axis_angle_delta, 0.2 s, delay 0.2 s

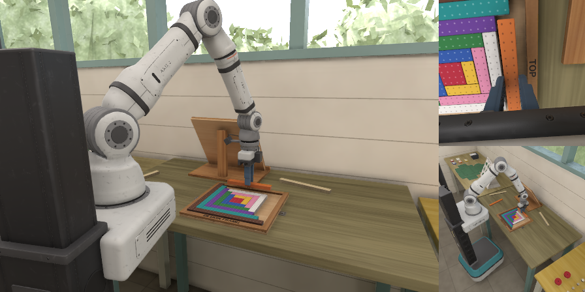R 471 -279 59, 0 1 -100, 98 -20 0, 19. Base. Camera -539 -412 440, 94 23 -24, 23 -97 -2

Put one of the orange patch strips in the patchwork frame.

position: 0.0 0.1 -2.1; gripper: 0.1
base: 0.0 0.0 0.0
